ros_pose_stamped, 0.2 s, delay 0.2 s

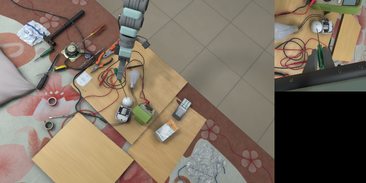R 352 12 154, 49 37 -79, 53 60 60, 17. Base. Camera 601 297 1013, -29 -19 -94, -77 62 11
pose: {position: {x: 0.3518, y: 0.0124, z: 0.1541}, orientation: {x: 0.355, y: 0.878, z: 0.276, w: 0.165}}
gripper: {position: 0.0167}
base: {forward: 0.0000, left: 0.0000, turn_left: 0.000}

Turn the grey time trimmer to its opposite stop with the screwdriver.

pose: {position: {x: 0.3543, y: 0.0193, z: 0.1590}, orientation: {x: 0.154, y: 0.914, z: 0.289, w: 0.239}}
gripper: {position: 0.0015}
